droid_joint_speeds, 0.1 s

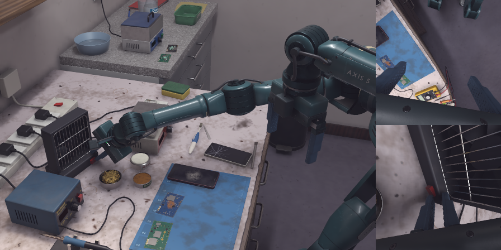R joints 75 32 -69 24 -146 59 -23, 677 -569 34, 35 -60 -72, 31 -65 69, 15. L joints 126 1 -95 72 125 -97 72, 410 -63 307, 0 0 -100, 0 100 0, 110. Torso joints 272. Camera 940 454 819, -41 -73 -55, -87 49 0

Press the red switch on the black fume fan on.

[0.00, 0.00, 0.00, 0.00, 0.00, 0.00, 0.00, 0.88, 0.00, 0.00, 0.00, 0.00, 0.00, 0.00, 0.00, 0.00, 0.000]
